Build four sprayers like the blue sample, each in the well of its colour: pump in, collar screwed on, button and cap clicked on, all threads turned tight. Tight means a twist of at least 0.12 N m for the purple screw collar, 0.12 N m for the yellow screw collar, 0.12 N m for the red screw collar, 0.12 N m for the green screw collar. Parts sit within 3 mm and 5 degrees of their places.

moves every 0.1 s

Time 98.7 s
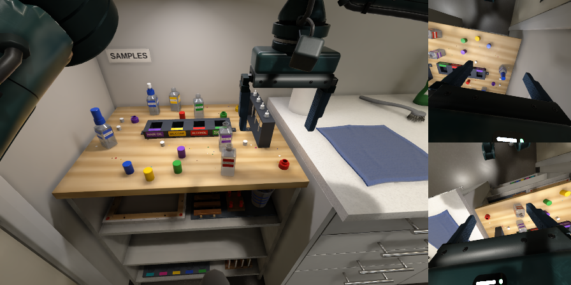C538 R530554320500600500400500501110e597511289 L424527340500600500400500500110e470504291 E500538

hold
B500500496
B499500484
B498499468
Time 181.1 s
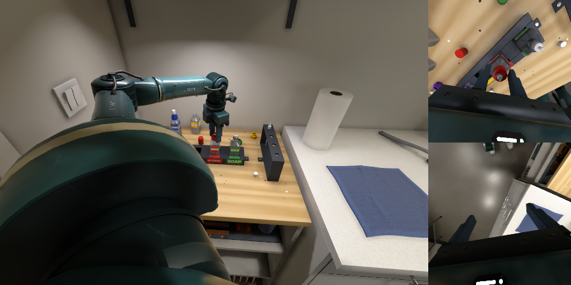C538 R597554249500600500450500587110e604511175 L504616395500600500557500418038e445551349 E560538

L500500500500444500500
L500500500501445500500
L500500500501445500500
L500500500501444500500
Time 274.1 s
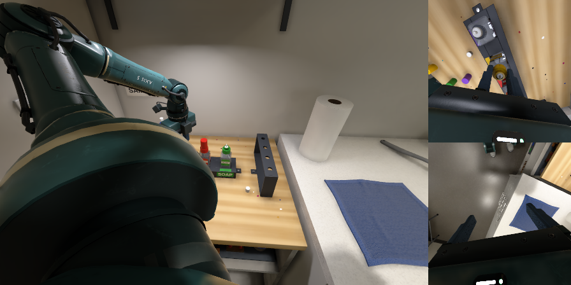C538 R597554249500600500450500587110e604511175 L473616379500600500574500568029e429520332 E560538

L499500499500557501500
L500500500499557501500
L500500500499557501500e495507499
L499501500500557500500
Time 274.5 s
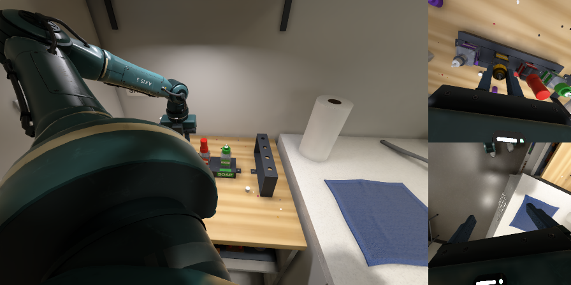C538 R597554249500600500450500587110e604511175 L473616378500600500600500490029e428522332 E560538

L499501500500557500500
L499501500500557501500
L500501500500557501500
L500501500500557501500
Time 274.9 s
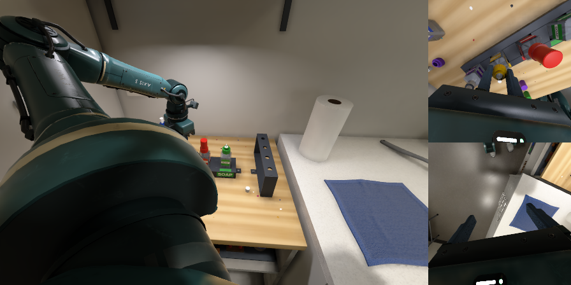C538 R597554249500600500450500587110e604511175 L473616378501600500559499419029e427524332 E560538

L499501500500557501500e497507500
L499501500500557501500
L500501500500557500500
L500501500500557500500
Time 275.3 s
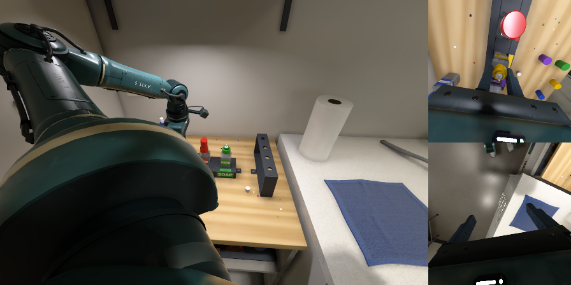C538 R597554249500600500450500587110e604511175 L473616378500600500479500402029e425526332 E560538

L500501500500557500500
L500501500500558500500
L500501500500557500500e497506499
L500501500500557500500
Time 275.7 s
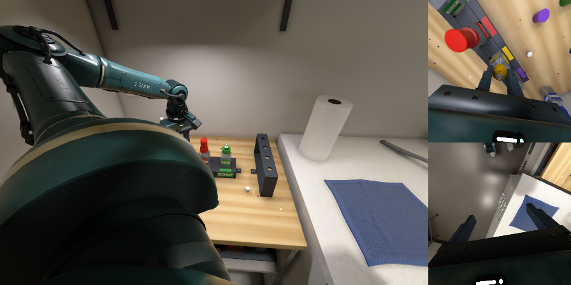C538 R597554249500600500450500587110e604511175 L473616378500600500413500450029e425527331 E560538

L500501500500556500500
L500501500500550501500
L499501500499542501500
L499501500499531501500
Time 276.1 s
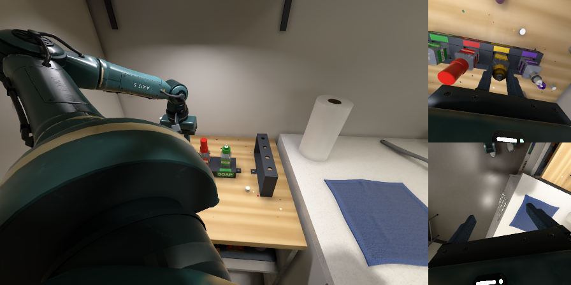C538 R597554249500600500450500587110e604511175 L474616379501600500402501520030e424528331 E560538

L499501500500521501500
L499500500500511500500
hold
hold
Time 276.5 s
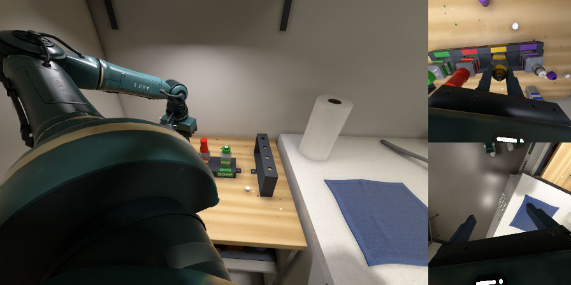C538 R597554249500600500450500587110e604511175 L473616378501600500408501538029e424528331 E560538

L499500500500500501512
hold
hold
hold
hold
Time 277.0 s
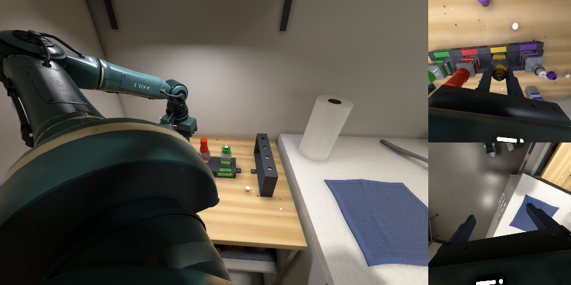C538 R597554249500600500450500587110e604511175 L473616378500600500408500538029e424528331 E560538

hold
hold
hold
L501499500
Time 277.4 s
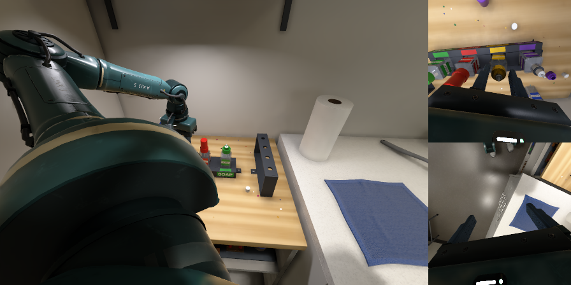C538 R597554249500600500450500587110e604511175 L473616378500600500408500538041e424528331 E560538

L501490500
L500478500
L498466501500496499500e492495490
L495460502500489499503
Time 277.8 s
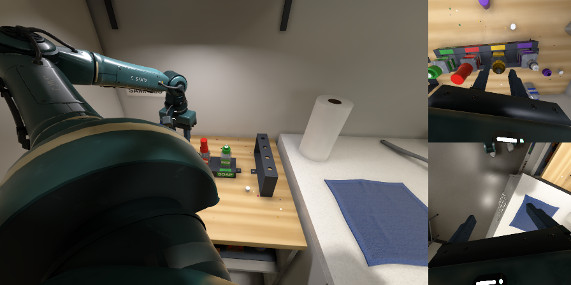C538 R597554249500600500450500587110e604511175 L473608379500600500407500536041e422527329 E560538

L487466506500472500500
L481477510500457500500
L477489513500449500500
L476498514500447500500
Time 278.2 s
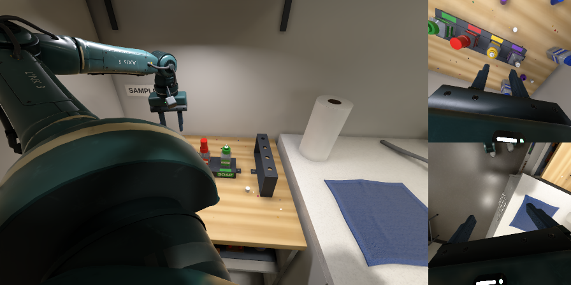C538 R597555249500600500450500587110e604511175 L466597383500600500402500482044e421523325 E560538

L476504513500447500500
L477507513500448500500e501499500
L477510513500448500500
L477513513500448500500
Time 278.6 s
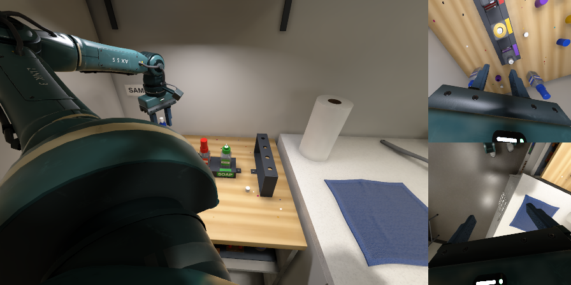C538 R597554249500600500450500587110e604511175 L456600388500600500443500418044e422521325 E560538

L476514513501448500500
L476516513501448500500
L477517513500447500500
L477519513500447500500
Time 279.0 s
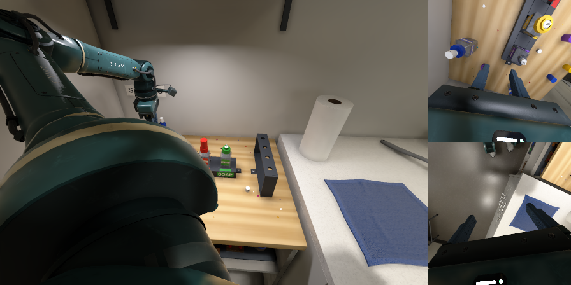C538 R597554249500600500450500587110e604511175 L446606394500600500517500401044e424521328 E560538

L477520513500448500500
L477522513500448500500
L477524513501448500500e506514512
L477527513501449501500e507517513
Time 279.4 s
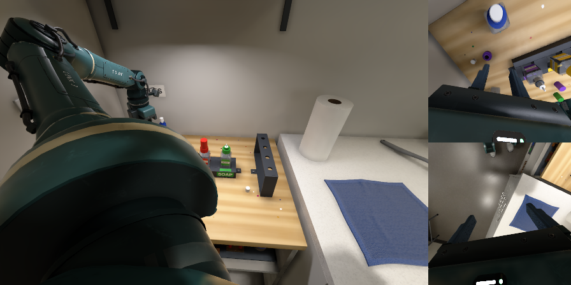C538 R597554249500600500450500587110e604511175 L436616399501600500581499442044e427526333 E560538

L480527511500455500500e509519515
L483527509500463500500e509519513
L490521506501477501500
L495514503501489501500
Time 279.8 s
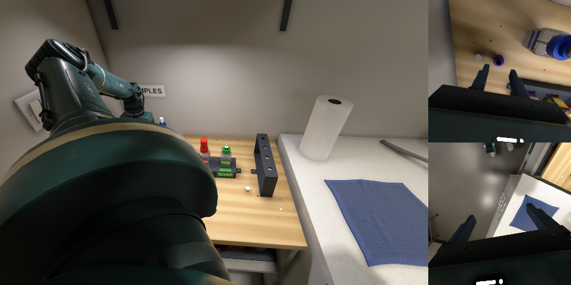C538 R597554249500600500450500587110e604511175 L429627403500600500600500492044e431533338 E560538

L498507501
L500502500500499500500
hold
hold
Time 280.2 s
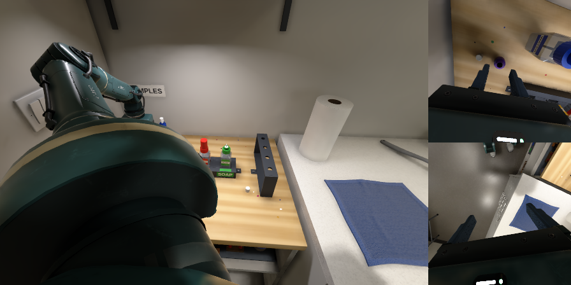C538 R597554249500600500450500587110e604511175 L428629403500600500600500496044e431534339 E560538

L500500500
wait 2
L500509500
L500518501
L501523501
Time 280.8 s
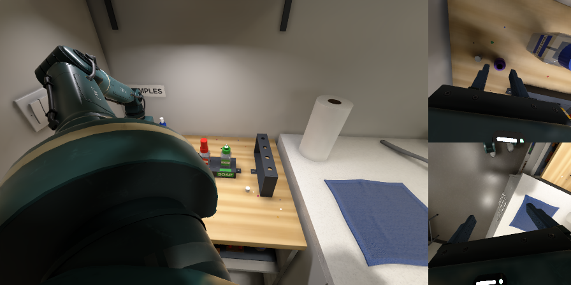C538 R597554249500600500450500587110e604511175 L428633404500600500600500496044e432537340 E560538

L501522501
L500517500
L500510500
L499504500
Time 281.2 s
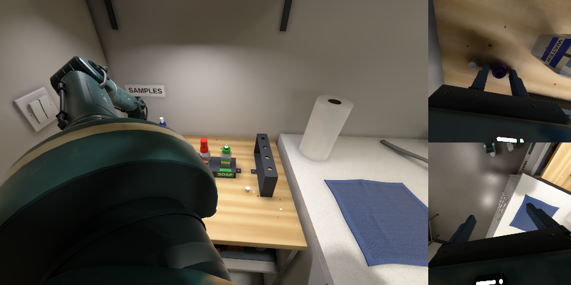C538 R597554249500600500450500587110e604511175 L428640404500600500600500496044e434541342 E560538

hold
hold
L501500500500500500481
hold
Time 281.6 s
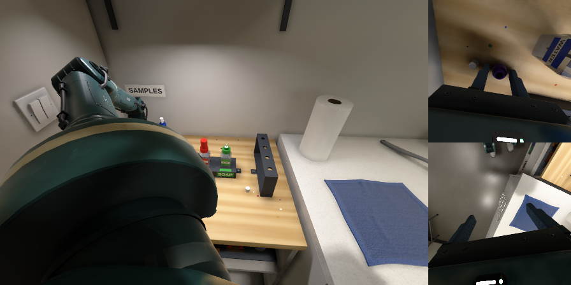C538 R597554249500600500450500587110e604511175 L428640404500600500600500496042e435541343 E560538

L500500500
hold
hold
hold
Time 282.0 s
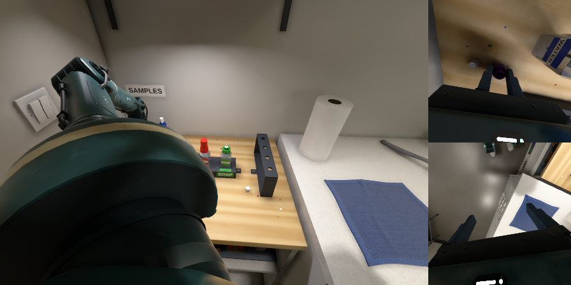C538 R597554249500600500450500587110e604511175 L428640404500600500600500496029e435541343 E560538

L500490499
L501478499500498500500
L504466495500489500500
L510461491500478499500
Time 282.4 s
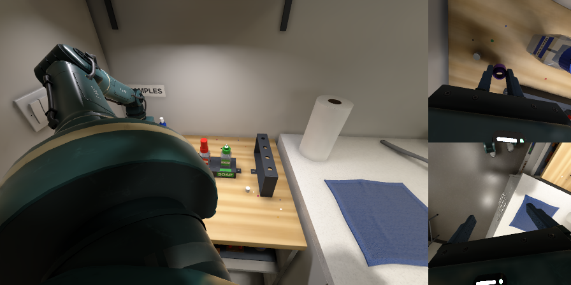C538 R597554249500600499450500587110e604511175 L430630402500600500600500507029e432535340 E560538

L515459486500465499500
L519461482500455500500e495462482
L522465480500450500500
L523470480500449499500
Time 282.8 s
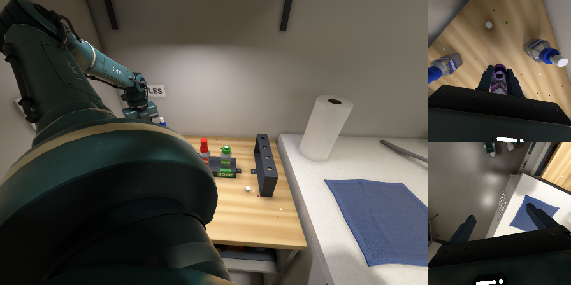C538 R597554249500600499450500587110e604511175 L438614395499600501575500566029e430519333 E560538

L523475480500448499500
L523479480500447499500
L523483479500447499500
L522486480500449499500
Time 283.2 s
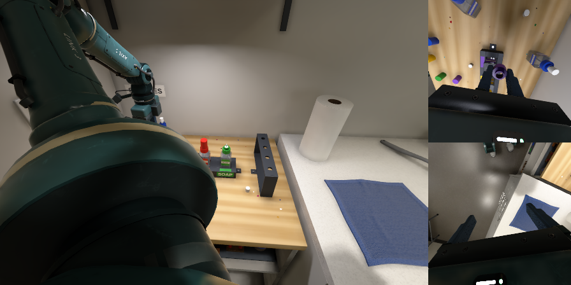C538 R597554249500600499450500587110e604511175 L447605386499600501507499600029e437504328 E560538

L520491482499454499500
L516497485499462499500
L511503491500474499500
L506507495500485500500
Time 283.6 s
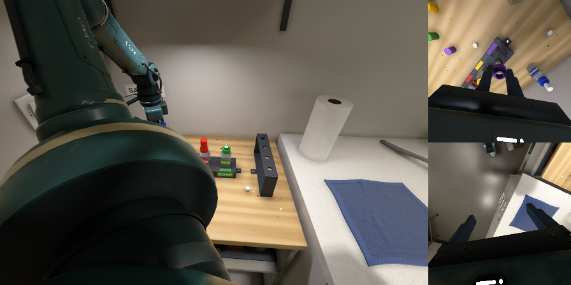C538 R597554249500600500450500587110e604511175 L453604380500600500460500592029e446496327 E560538

L502505498500494500500
L500502499
hold
L500500500500500500500
hold
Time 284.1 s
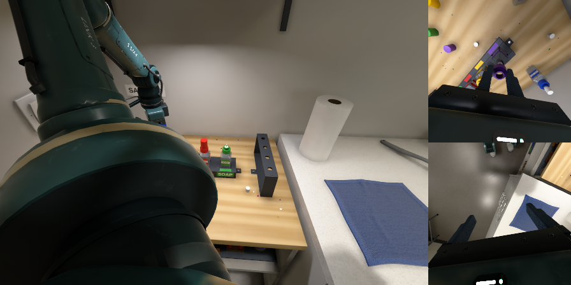C538 R597554249500600500450500587110e604511175 L454605380500600500457500590029e447496328 E560538

hold
hold
L499505500
L499511501
L499515501e496509507
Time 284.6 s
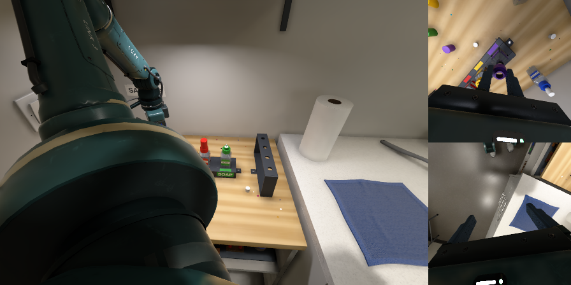C538 R597554249500600500450500587110e604511175 L453608380500600500457500590029e447497329 E560538

L500515501
L500513500
L500510500
L500507500
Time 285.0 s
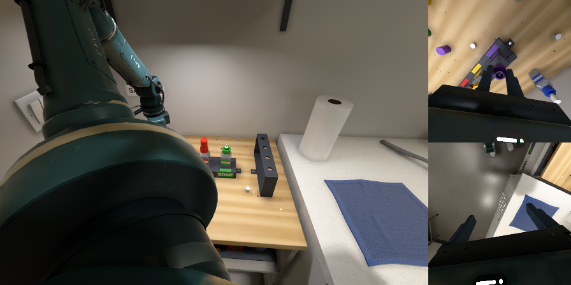C538 R597555249500600500450500587110e604511175 L453613380500600500457500590029e446501332 E560538

L500504500
L500502500
hold
hold
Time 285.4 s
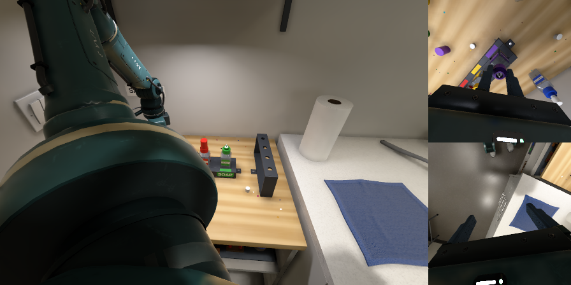C538 R597555249500600500450500587110e604511175 L453614380500600500457500590029e446501332 E560538

hold
hold
L500502500500515500500
L500502500500531500500
L499502500500545500500
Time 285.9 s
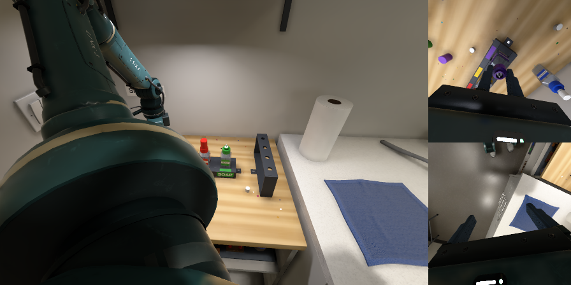C538 R597555249500600500450500587110e604511175 L453614380500600500477500597029e444502332 E560538

L499502500500555500500
L500502500500560500500
L500502500500561501500e479513494
L500502499500561501500
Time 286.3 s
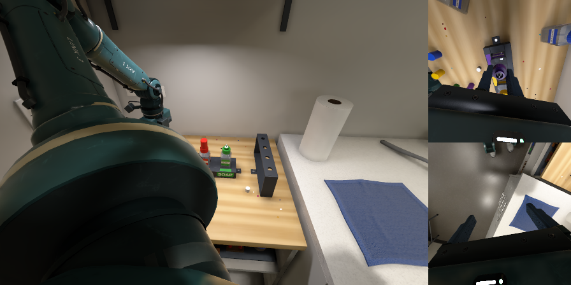C538 R597555249500600500450500587110e604511175 L453614380500600500557500582029e436506329 E560538

L500502499500561500500
L499502499499561500500
L499503499499561501500
L499503499500561501500
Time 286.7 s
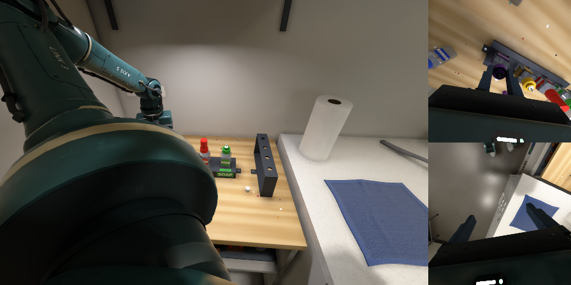C538 R597554249500600500450500587110e604511175 L453614380500600500600500508029e429511327 E560538

L499503499499561501500
L499503499499561501500
L499503499499561501500e489513497
L499503499499561500500
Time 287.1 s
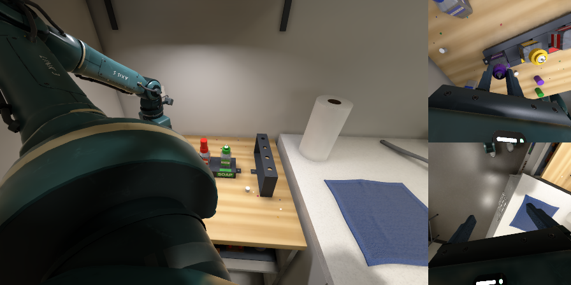C538 R597555249500600500450500587110e604511175 L453614380500600500569500427029e425516326 E560538

L499503499499561500500
L499503499500561501500
L499503499500562501500
L499503499499562501500
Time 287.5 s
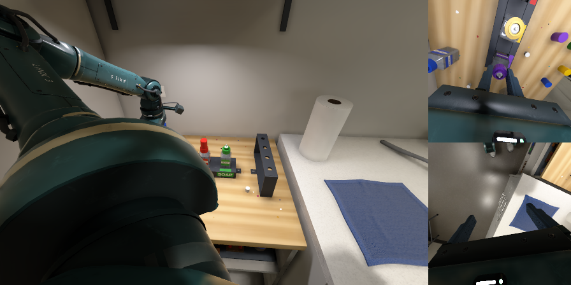C538 R597555249500600500450500587110e604511175 L454614380500600501487501401029e422519324 E560538

L499503499499561501500e493511498
L499503499499561501500
L498503499499560501500
L498503499499554501500
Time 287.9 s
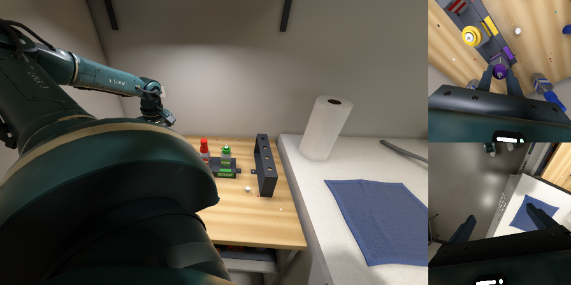C538 R597555249500600500450500587110e604511175 L454614380500600501415501447029e419523323 E560538

L499503499499545501500
L499503499499532501500
L499503499499521501510
L498503499499511500509
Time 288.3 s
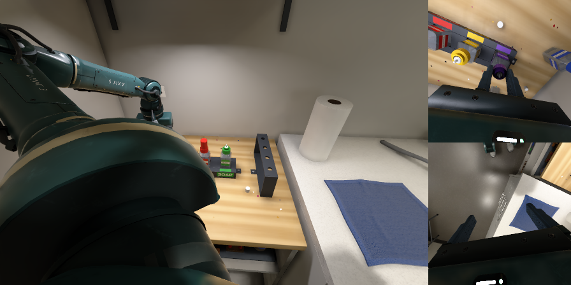C538 R597555249500600500450500587110e604511175 L454614380500600501400500492029e419524323 E560538

L499502500
hold
L500500500500497501500
L500500500500480500500e500501500
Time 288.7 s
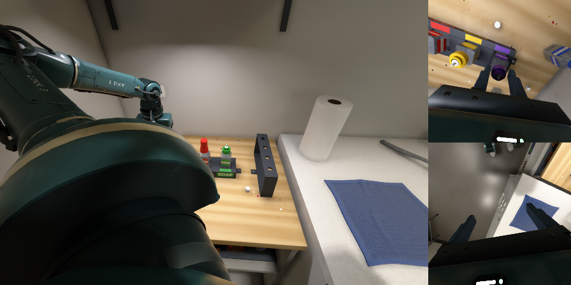C538 R597555249500600500450500587110e604511175 L453615380500600500400500496038e419524323 E560538

L500500500500462500500
L500499500500450500500
L500499500501445500500
L500500500501444500500e503494501
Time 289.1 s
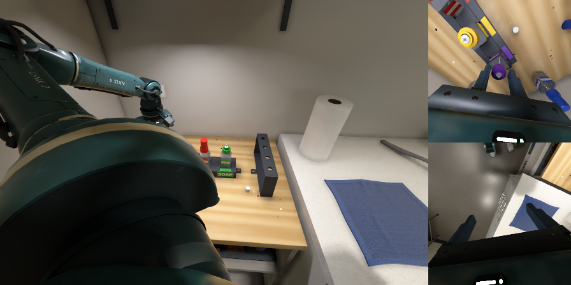C538 R597554249500600500450500587110e604511175 L453615380500600500424500435038e420522324 E560538

L500500500500443500500
L500500501500443499500
L500500500500443500500
L500500500500443500500
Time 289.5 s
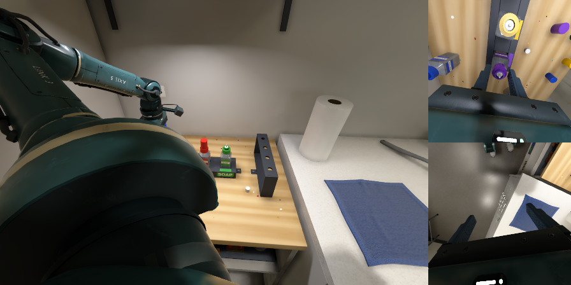C538 R597555249500600500450500587110e604511175 L453615380500600500497500400038e422519325 E560538

L501500500501444500500e505494502
L500500500501444500500
L500500500500443500500
L500500500500443499500
